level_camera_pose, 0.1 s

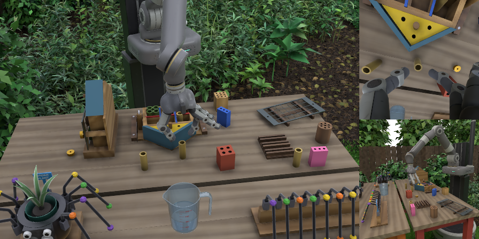R -21 754 1040, 7 100 3, 95 -7 32, 45, tips 0 -35 176, 30 122 159, 0 33 178, -30 122 159. Base. Camera 863, -2 56 83, 100 4 0
R495689510507600503595493532045t500500500i500500500m500500500r500500500 B500500500

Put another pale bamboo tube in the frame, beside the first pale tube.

R495688510507600502595493532045t500499500i500503497r500504497
